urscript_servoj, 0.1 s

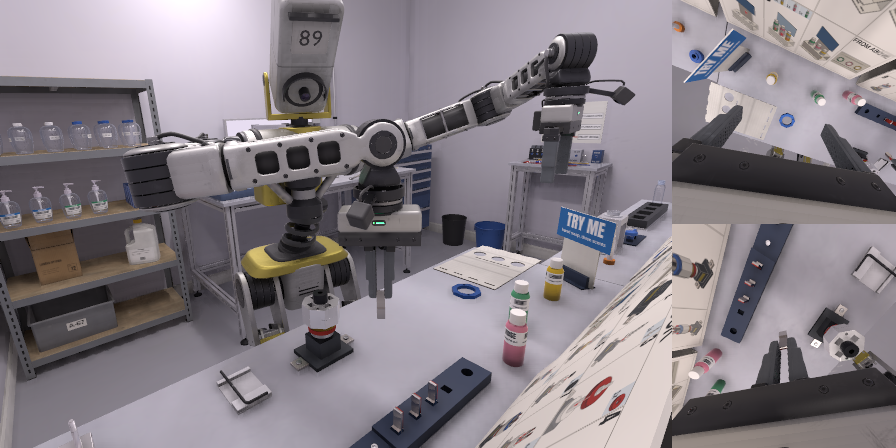R joints 92 24 -85 90 -88 96 103, 468 -73 153, 1 0 -100, -61 -79 -1, 11. L joints 122 56 -103 84 -74 105 -132, 460 341 281, 0 0 -100, 34 -94 0, 110. Torso joints 422. Base. Camera 860 -354 394, -84 45 -28, 48 87 -4
servoj([1.6118, 0.4236, -1.4782, 1.5671, -1.5441, 1.6719, 1.8007]) # right
rq_move(229) # right
servoj([2.1281, 0.9703, -1.8030, 1.4702, -1.2837, 1.8346, -2.2958]) # left
rq_move(0) # left
set_torso([0.422])
set_base([0.000, 0.000, 0.0000])

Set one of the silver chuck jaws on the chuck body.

servoj([1.6324, 0.5389, -1.4383, 1.7573, -1.4860, 1.7215, 1.5507]) # right
rq_move(255) # right
servoj([2.1286, 0.9705, -1.8031, 1.4712, -1.2844, 1.8346, -2.2951]) # left
